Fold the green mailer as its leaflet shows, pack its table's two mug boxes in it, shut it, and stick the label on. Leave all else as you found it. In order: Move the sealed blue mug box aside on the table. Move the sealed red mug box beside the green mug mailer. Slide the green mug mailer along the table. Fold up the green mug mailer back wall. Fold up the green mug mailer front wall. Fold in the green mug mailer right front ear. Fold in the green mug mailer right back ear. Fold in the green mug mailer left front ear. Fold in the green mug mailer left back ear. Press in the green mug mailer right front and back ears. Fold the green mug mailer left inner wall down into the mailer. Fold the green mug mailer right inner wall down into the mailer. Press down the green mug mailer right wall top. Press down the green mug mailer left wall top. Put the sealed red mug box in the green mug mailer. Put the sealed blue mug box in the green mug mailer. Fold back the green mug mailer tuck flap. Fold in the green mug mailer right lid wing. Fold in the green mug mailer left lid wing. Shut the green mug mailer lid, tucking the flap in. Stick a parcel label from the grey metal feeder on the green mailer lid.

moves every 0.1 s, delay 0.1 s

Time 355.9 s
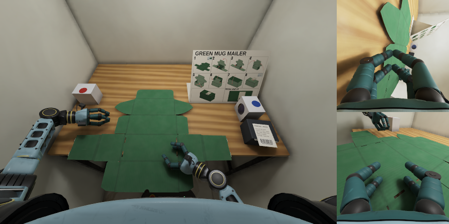C555 R506642292423523559557485581050t519467631i519533631m481533631r481469631e577602193 L422635337586542530540409514000t519506631i519493631m481491631r481504631e398595250 E500554

R502505493527501499500r500498501
R502505493527501499500r500497501 Lt500498499
R502505494526501499500
R502504497519501498500r500496500 Li500504498
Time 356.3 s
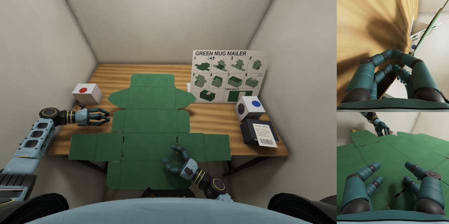C555 R506642290423506564557463573050t519467631i519533631m481533631r481469631e568602191 L422635337586542530540409514000t519506631i519493631m481492631r481505630e398595250 E500554

Rr500495500
Lm500503499
hold
hold
